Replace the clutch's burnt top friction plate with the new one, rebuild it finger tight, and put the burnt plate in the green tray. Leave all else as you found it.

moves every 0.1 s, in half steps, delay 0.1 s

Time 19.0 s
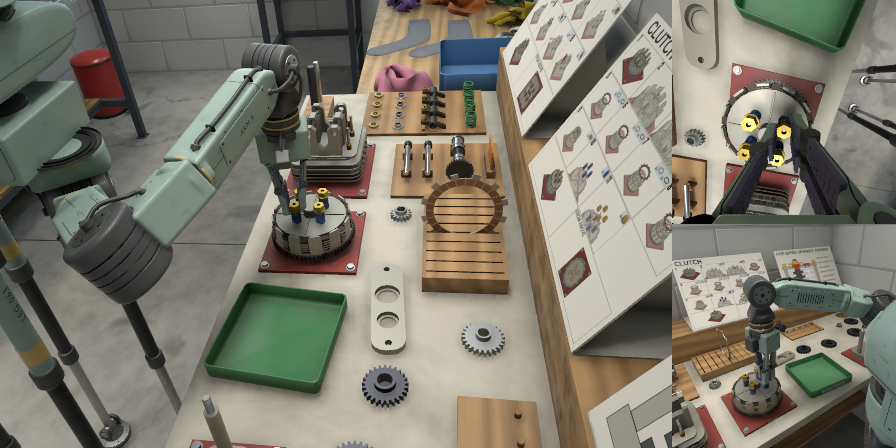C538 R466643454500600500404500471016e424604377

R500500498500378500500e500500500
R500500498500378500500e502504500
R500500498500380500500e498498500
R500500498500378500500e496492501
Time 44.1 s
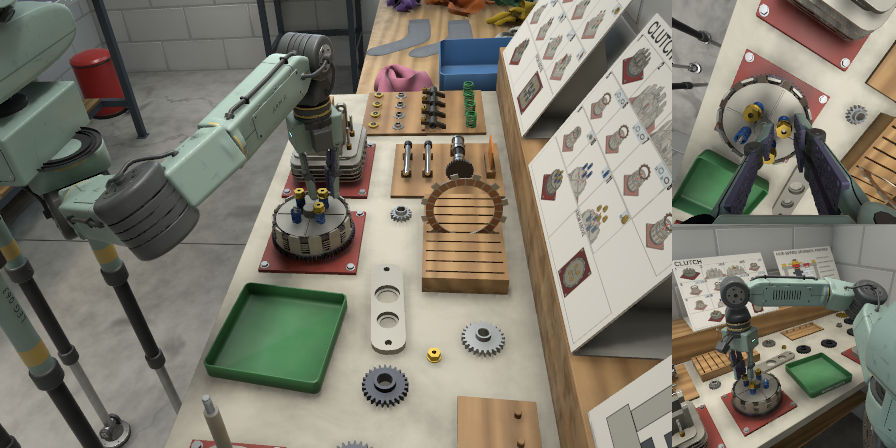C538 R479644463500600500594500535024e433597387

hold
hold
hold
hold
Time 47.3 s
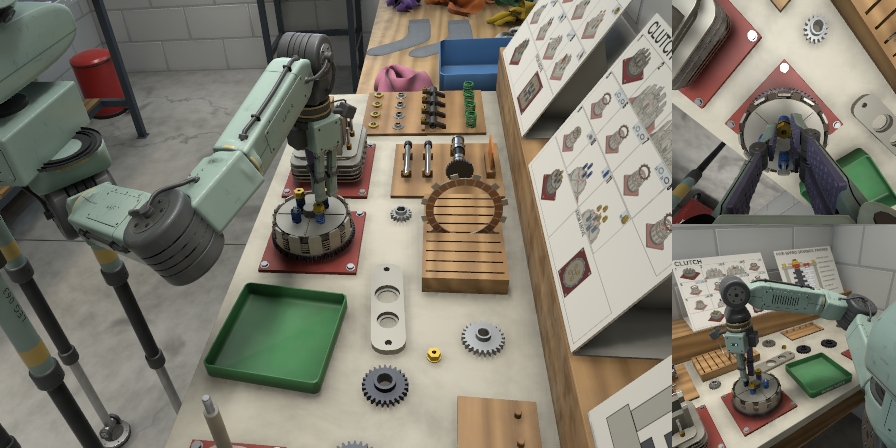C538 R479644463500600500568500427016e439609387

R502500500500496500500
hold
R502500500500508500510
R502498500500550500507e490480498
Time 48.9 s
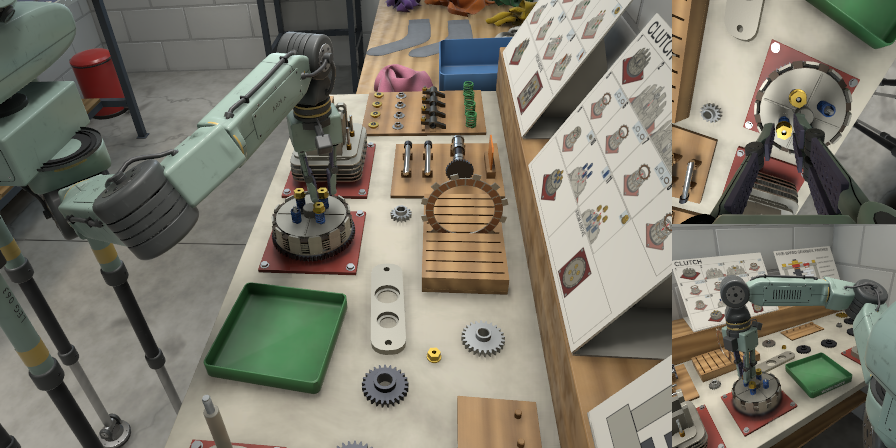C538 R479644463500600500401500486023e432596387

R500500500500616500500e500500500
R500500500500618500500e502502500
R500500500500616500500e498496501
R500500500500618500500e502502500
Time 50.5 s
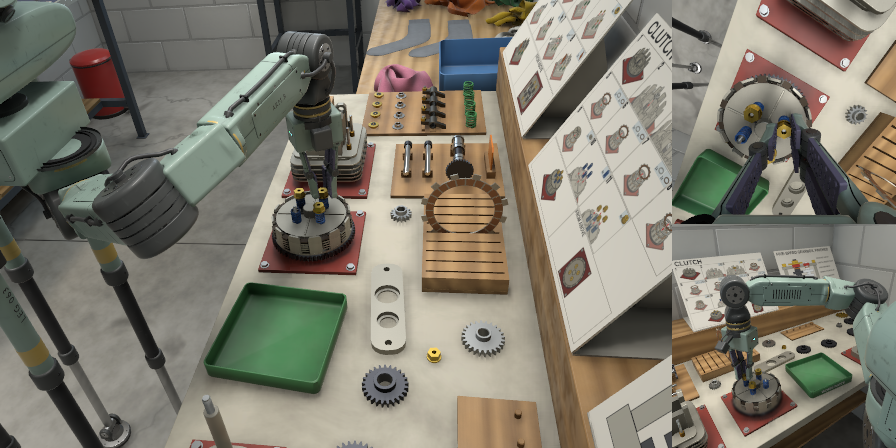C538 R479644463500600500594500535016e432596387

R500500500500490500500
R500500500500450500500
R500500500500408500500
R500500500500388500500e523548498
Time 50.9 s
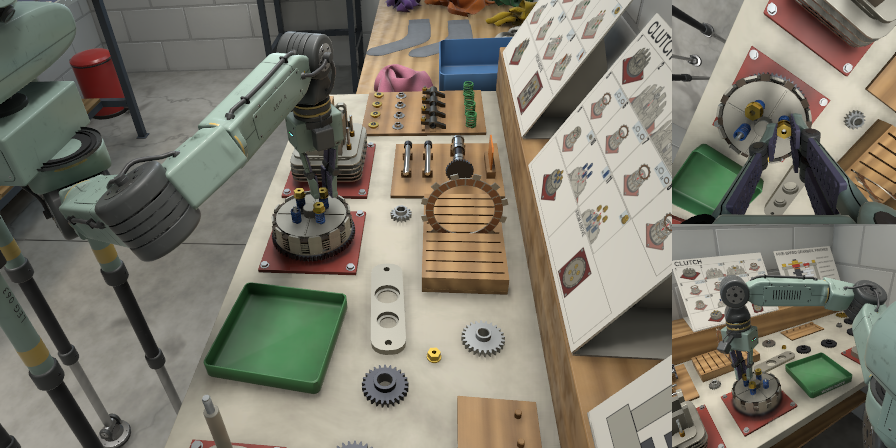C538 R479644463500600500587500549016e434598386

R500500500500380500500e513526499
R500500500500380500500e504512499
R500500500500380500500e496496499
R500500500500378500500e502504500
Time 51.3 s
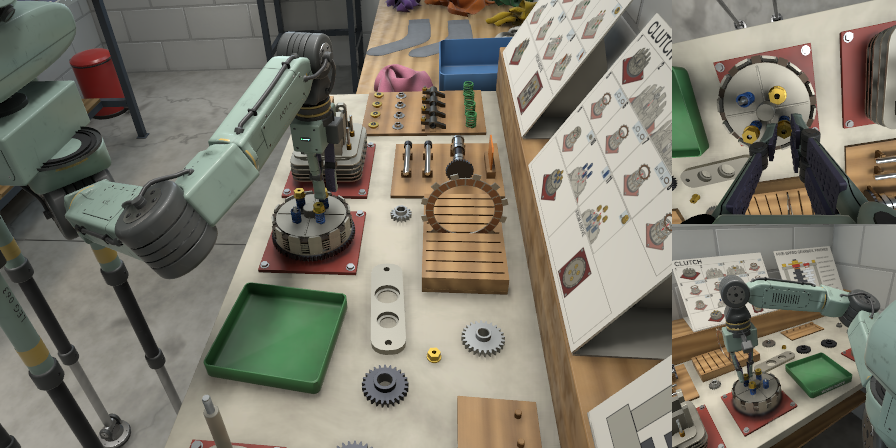C538 R479644463500600500521500598016e437605386

R499500498500382500500e498498500
R499500498500382500500e500500500
R499500498500380500500e498498500
R500500498500382500500e502504500
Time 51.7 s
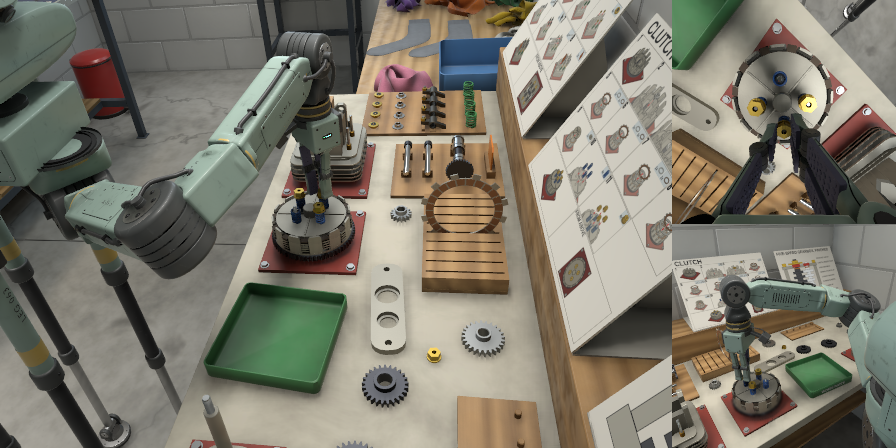C538 R479644463500600500429500571016e437605386

R500500498498380500500e500496502
R500500498498382500500e498496500
R500500498498380500500e500498500
R501500496500380500500e500502500
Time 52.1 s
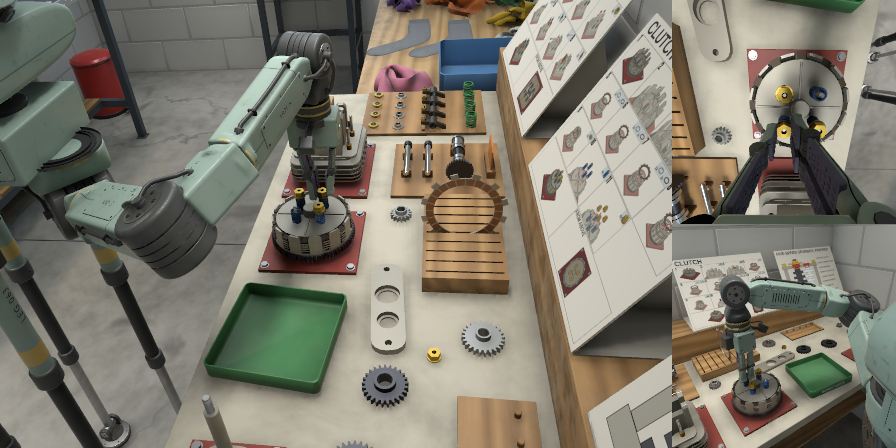C538 R479644463500600500400500502016e437604386

R501500496500378500500e500502500
R501500496498382500500e498496500
R502500499498384500500e502500500
R502500499500384500500e498496500
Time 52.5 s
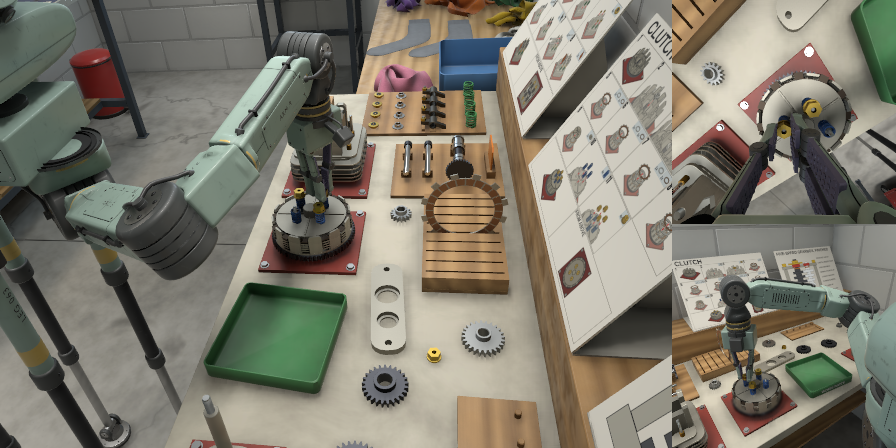C538 R479644463500600500436500423016e437605386

R502500499500380500500e500500500
R502500499500380498500e496494499
R502500499500380498500e502508499
R502500499500382498500e512528501
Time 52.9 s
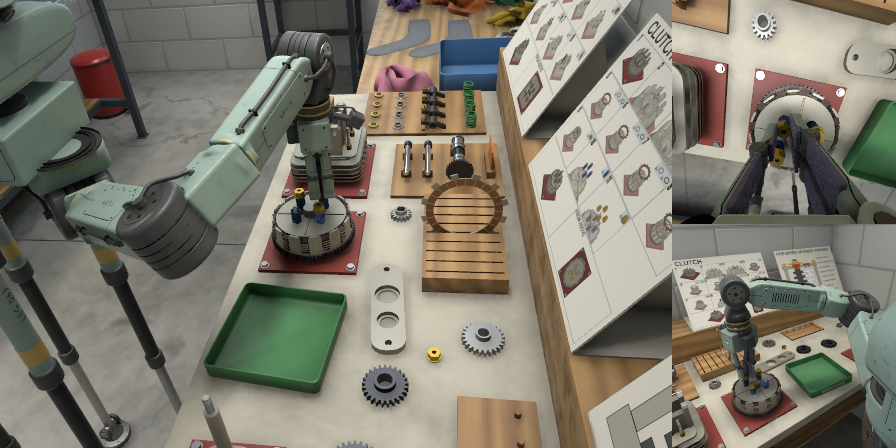C538 R479643463499600500517500401016e437604386

R502500499500388500500
R502500499500430500500
R502500500500474500500
hold
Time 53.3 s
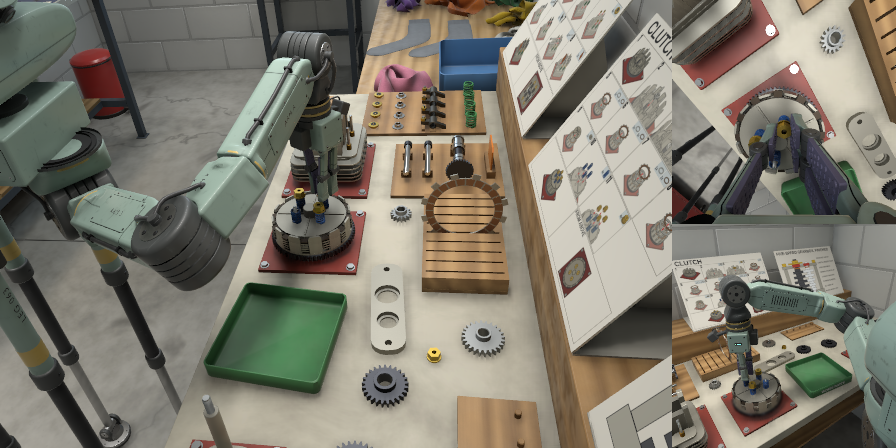C538 R479643463500600500579500438016e440611387

hold
R502500500500550500510e488476497
R502500500500598500507
R502500500500618500500e476452496
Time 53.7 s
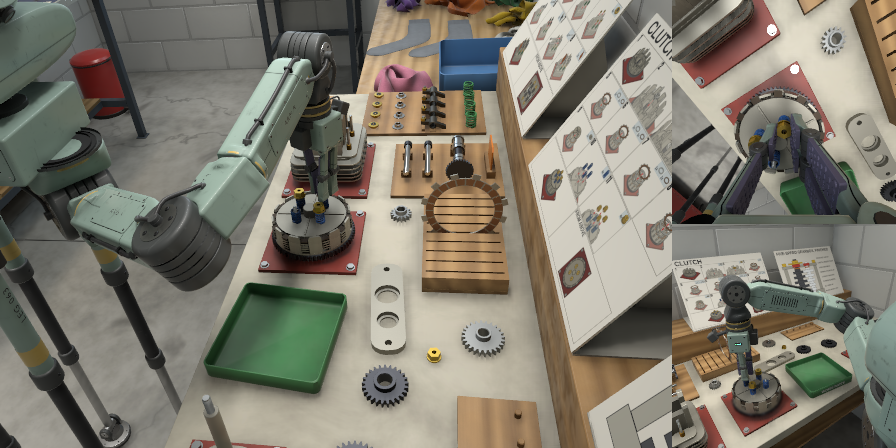C538 R479643463500600500564500423018e438607387

R502500500500620500500
R500500500500618500500e475450500
R500500500500618498500
R500500500500616500500e487478501
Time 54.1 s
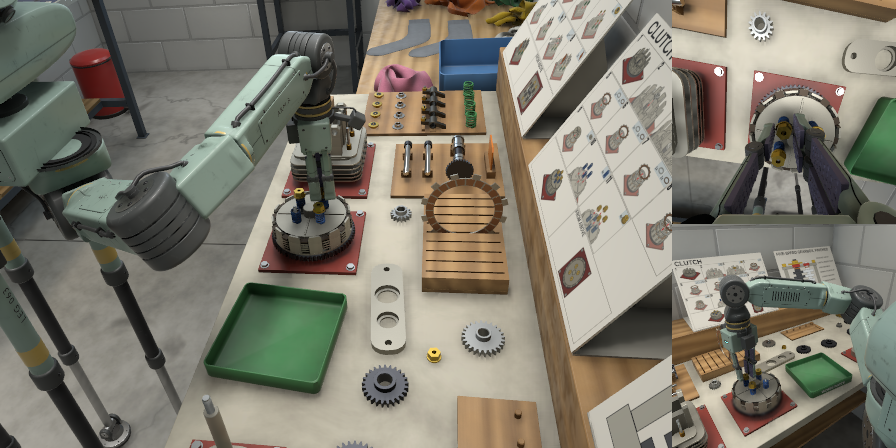C538 R479644463499600500492500400023e434599387

R500500500500618500500e494492500
R500500500500620500500e498498500
R498500500500618500500e500502498
R500500500500618500500e498496500
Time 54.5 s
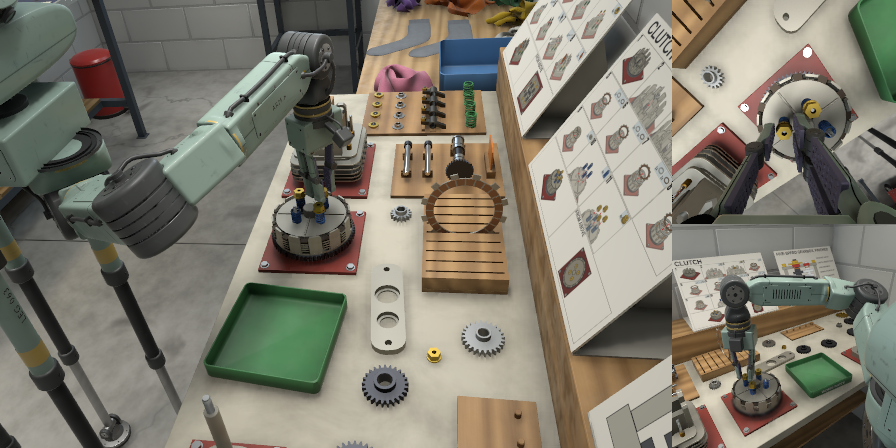C538 R479644463500600500419500441023e432596387

R500500500500618500500e502502500
R500500500500616500500e504508499
R500500500500616500500e502502500
R500500500500618500500e502504500
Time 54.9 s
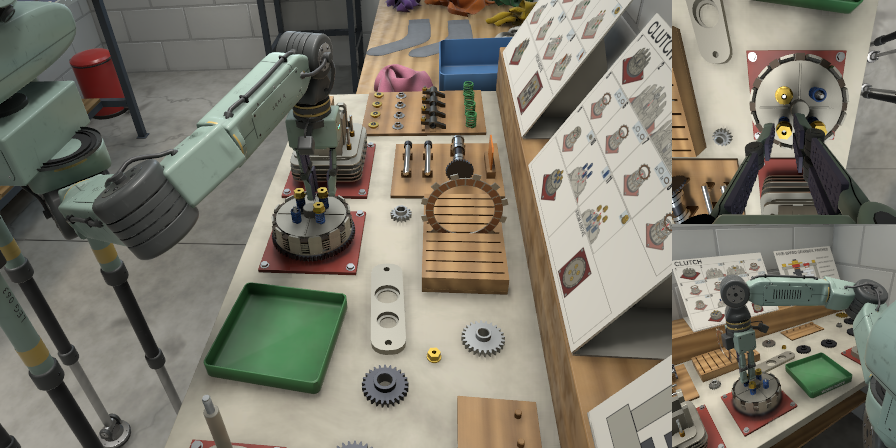C538 R479644463500600500406500534023e433596387

R500500500500620500500
R500500500500618500500e500500500
R500500500500620500500e502502500
R500500500500618500500e502502500
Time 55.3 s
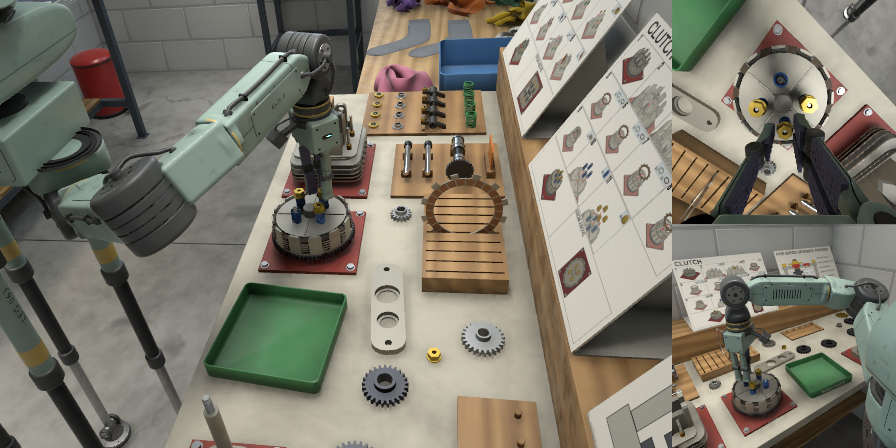C538 R479643463500600500457500590023e432596387

R500500498500616500500e500502500
R500500500500616500500e498496500
R500500500500620500500e500502498
R500500500500620500500e498496500
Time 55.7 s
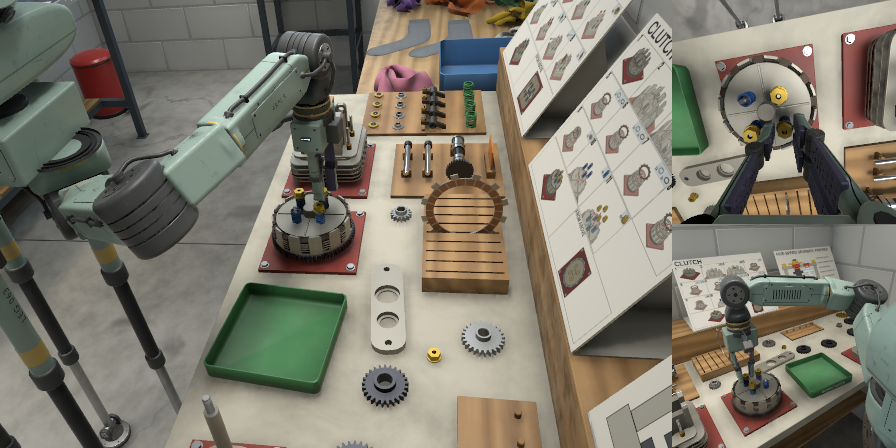C538 R479644463500600500540500592023e432596387

R500500500500610500477e502506499
R500500500500568500500
R500500502500524500500
R500500500
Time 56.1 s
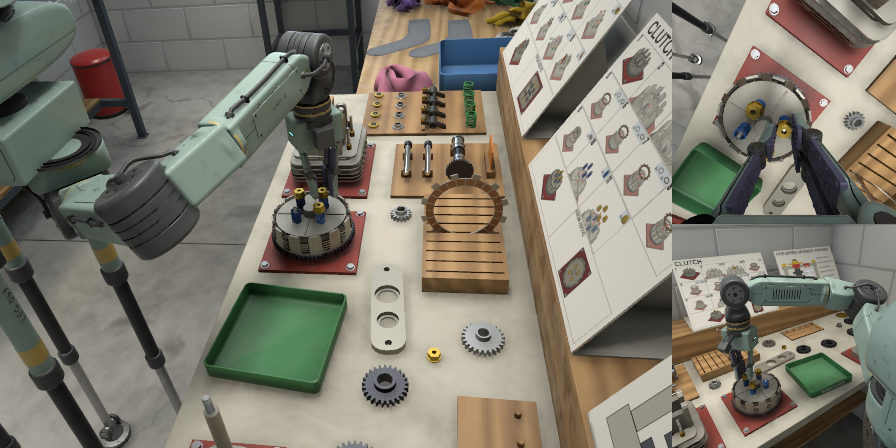C538 R479643463500600500591500541018e433596387

hold
hold
R502500499500492498500
R502500499500452498500
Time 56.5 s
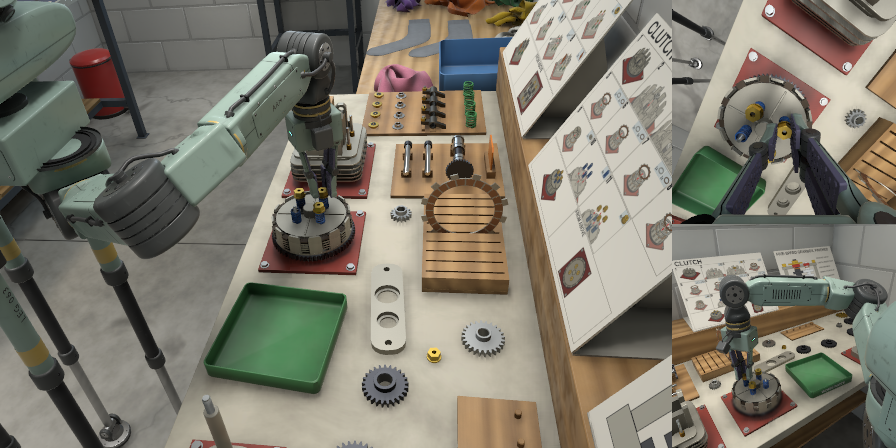C538 R479644463500600500592500539016e433596387

R502500499500408500500
R502500499500386500500e523548498
R502500499500380500500e510520500
R502500499500382500500e504512499
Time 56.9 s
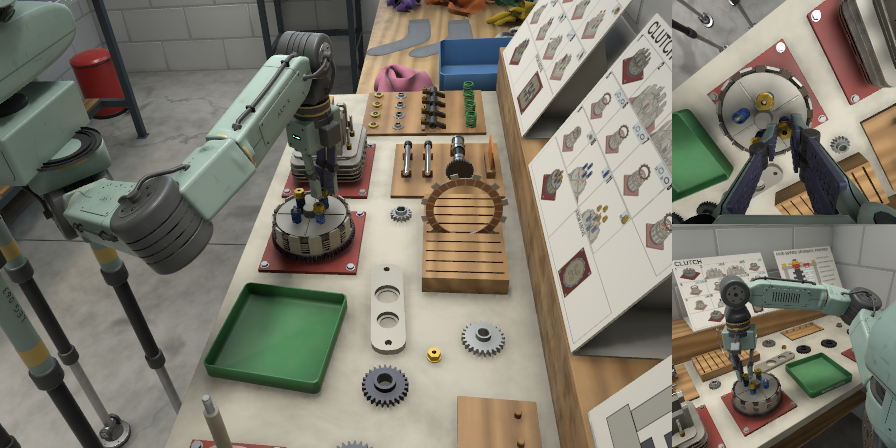C538 R479644463500600500557500582016e436603386

R502500500500380500500e498498500
R502500500500380500500e500500500
R502500500500380500500e498496500
R502500500500382500500e502506499
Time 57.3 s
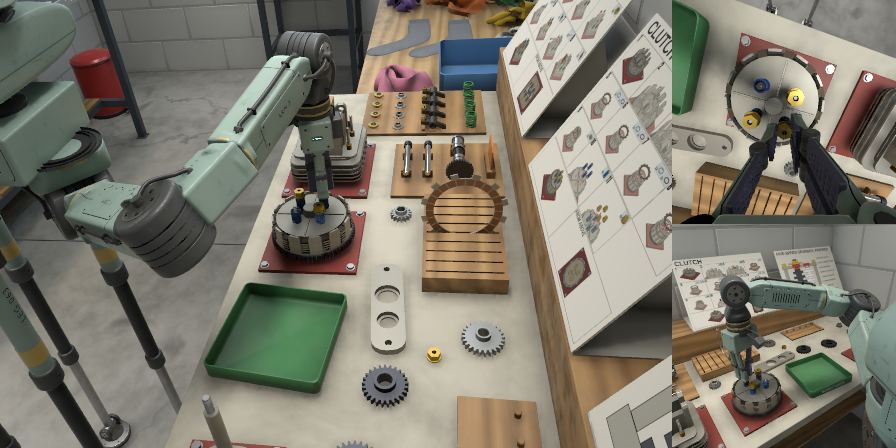C538 R479643463500600500474500596016e437604386

R500500500500382500500e500500500
R500500500500382500500e498496500
R500500500500382500500e498498500
R500500500500382500500e500502500
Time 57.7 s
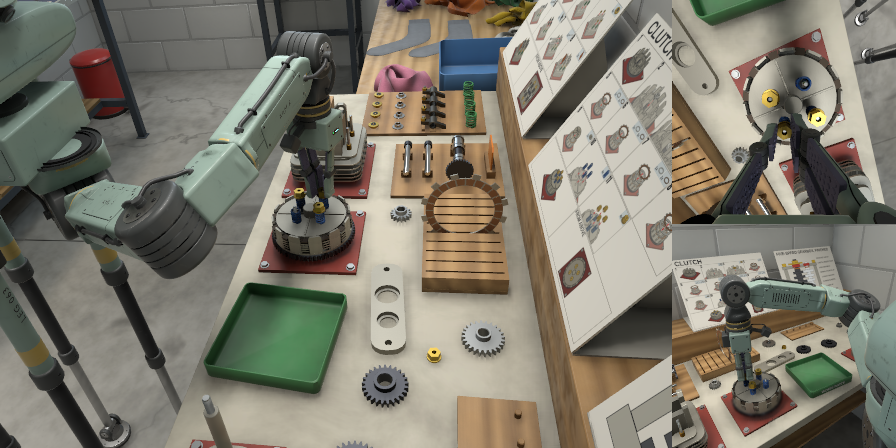C538 R479643463500600500409500541016e437604386

R500500500500382500500e502504500
R500500500500382500500e498496500
R500500500500380500500e500500500
R500500498500382500500e498498500
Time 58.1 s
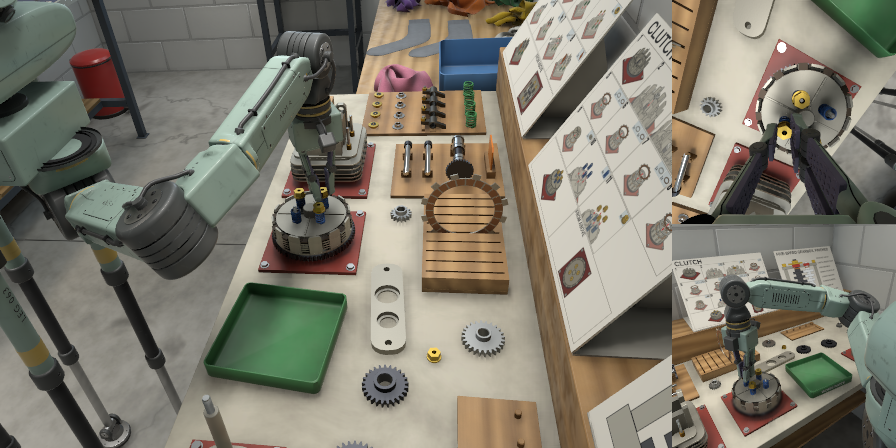C538 R479643463500600500410500457016e437604386

R500500498500384500500e502504500
R500500498500382500500e498496500
R500500498500382500500e502504500
R500500498500384500500e498498500
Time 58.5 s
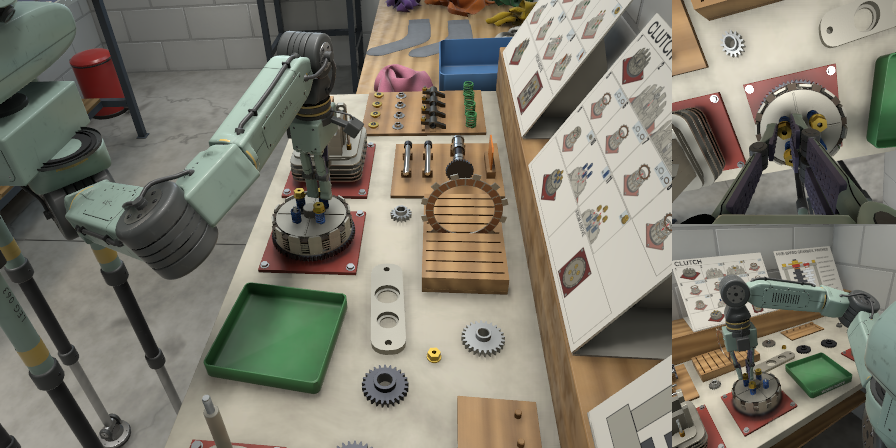C538 R479643463500600500485500401016e437605386

R500500498500382500500e504508501
R500500498500384500500
R500500498500388500500e512526501
R500500498500432500500
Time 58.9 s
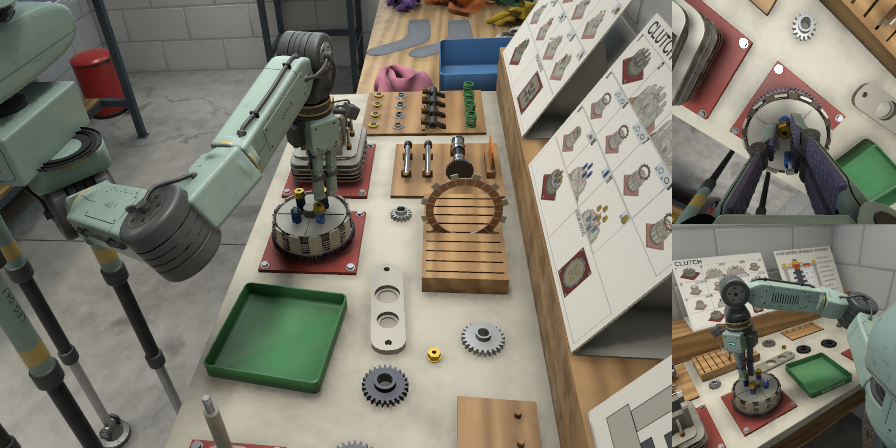C538 R479643463500600500558500419016e438608387

R500500498500476500500
hold
hold
R500500498500546500510e488478497
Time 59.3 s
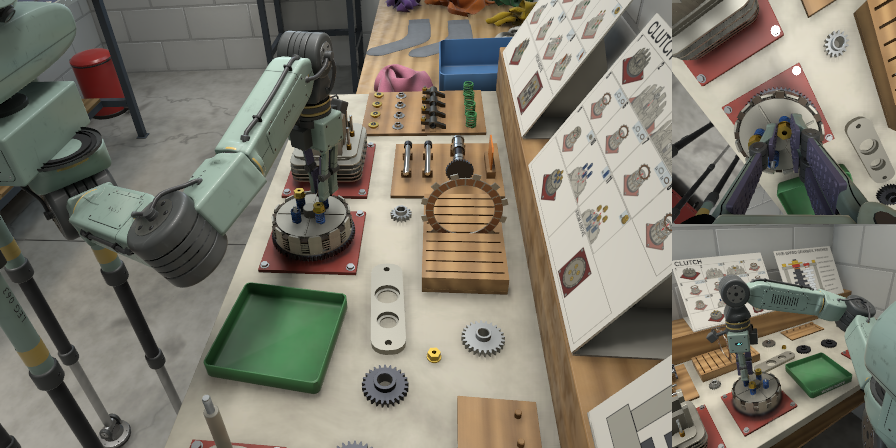C538 R479643463500600500580500440016e439609387

R500500498500592500507
R500500498498614500500e478454499
R501500496498614500500e473448500
R501500496500616500500
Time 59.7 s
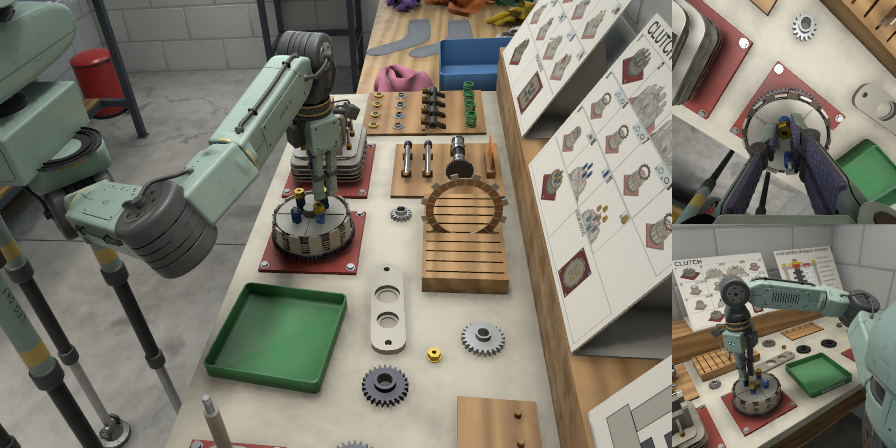C538 R479643463500600500529500404016e435600386

R500500498500614500500
R500500498498618500500e489476503
R500500500498614500500e502500500
R500500502500612500500e502504499
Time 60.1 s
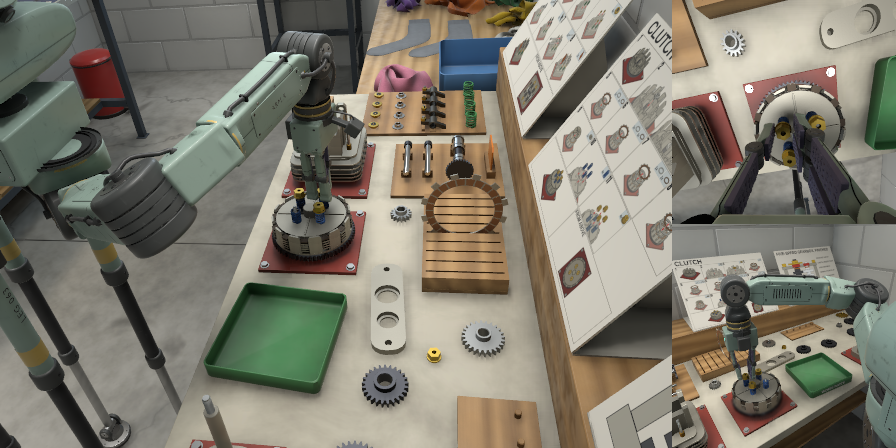C538 R479643463500600500447500415023e432596387

R500500500500612500500e500504498
R500500500500612500500e502506499
R500500500500614500500e500500500
R500500500500614500500e498498500
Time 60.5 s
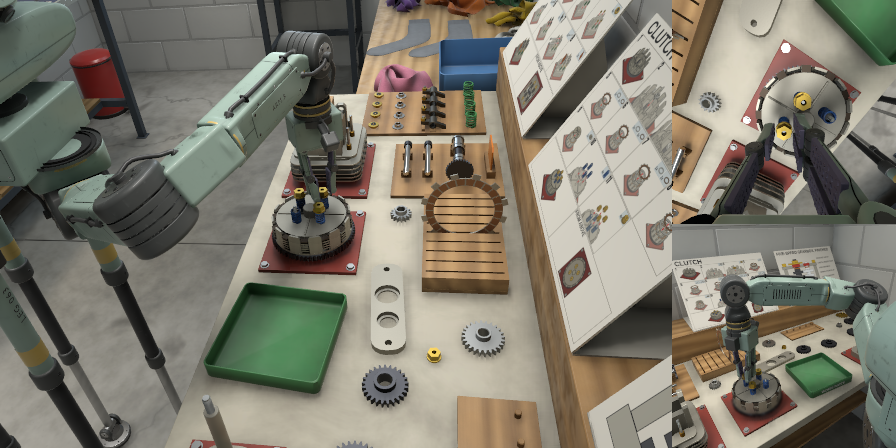C538 R479643463500600500402500481023e433596387

R500500500500612500500e496494501
R500500500500612500500e500502500
R500500500500614500500e500500500
R500500500500612500500e502504499
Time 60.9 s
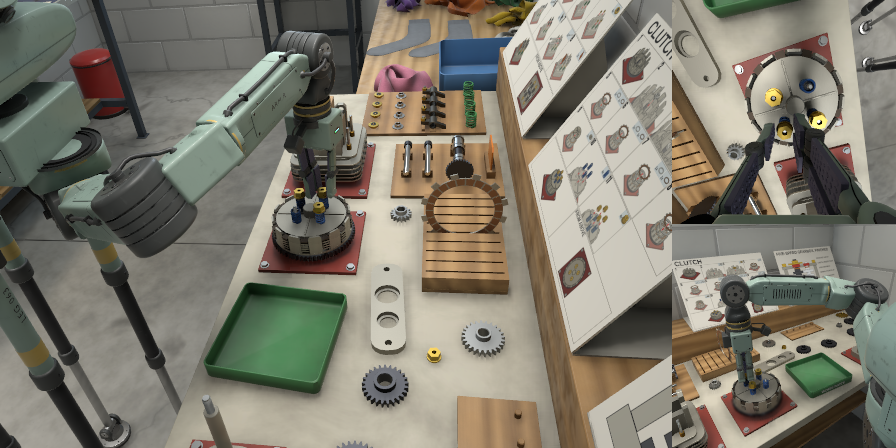C538 R479643463500600500415500552023e432596387

R500500500500612500500e502506499
R500500500500610500500e500498500
R500500500500612500500e498496500
R500500500500612500500e496494499
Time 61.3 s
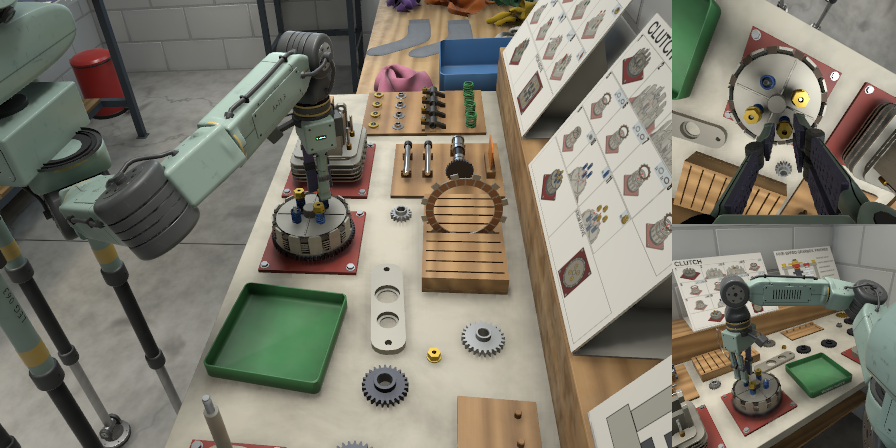C538 R479643463500600500481500598023e433596387

R500500500500612500500e500504498
R500500500500612500500e500502500
R500500500500610500500e500504498
R500500500500612500500e496494499
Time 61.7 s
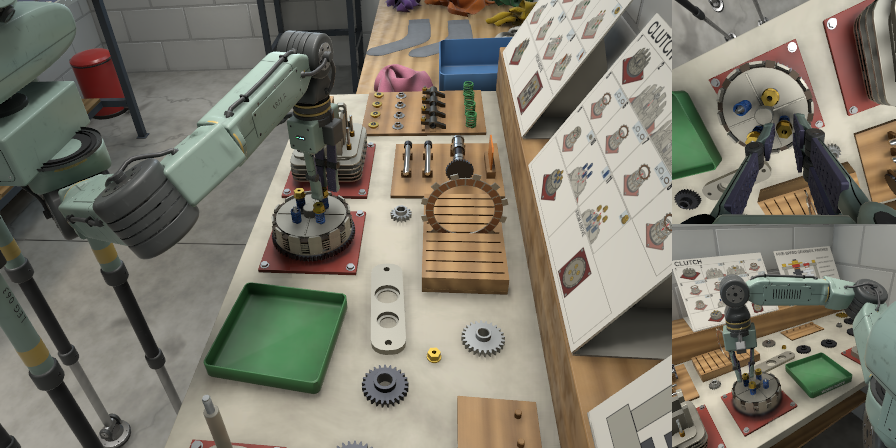C538 R479643463500600500567500574023e433596387

R500500500500608500477e500500500
R500500500500566500500
R500500500500526500500
hold
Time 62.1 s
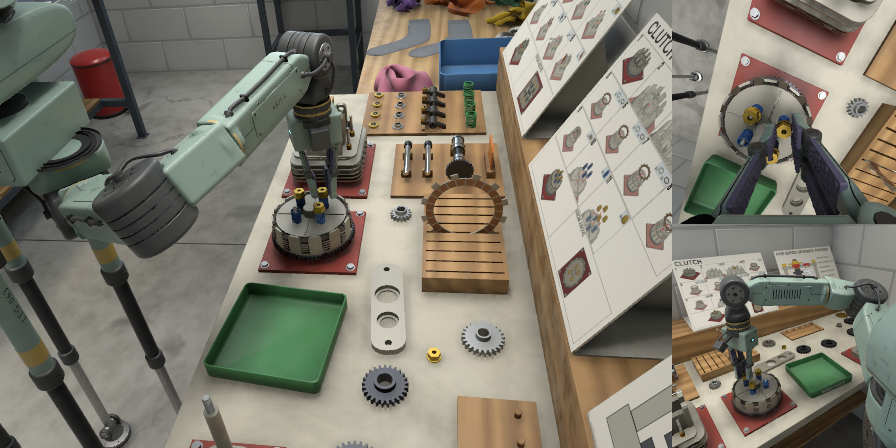C538 R479643463500600500597500524017e432596387

hold
hold
R502498500500490500500
R502498500500450500500
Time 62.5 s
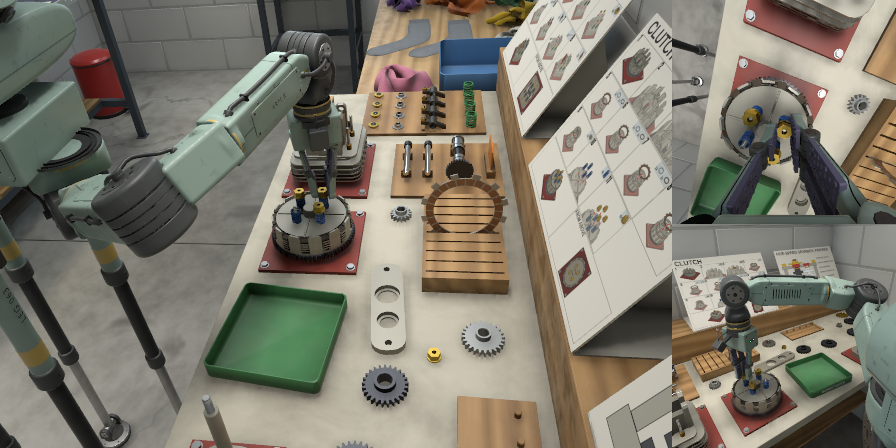C538 R479643463500600500598500522016e432596387

R502498500500406500500
R500498500502382500500e524550496
R500498500502380500500e513526499
R500498500500380500500e506512500
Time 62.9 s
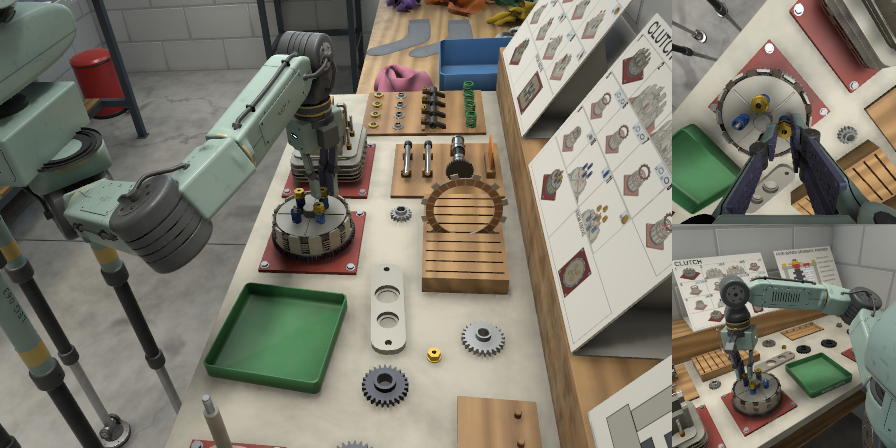C538 R479643463500600500570500571016e436603386

R500498500500380500500e498498500
R500498500500382500500e498498500
R500498500500382500500e496494499
R498498500500380500500e502506499
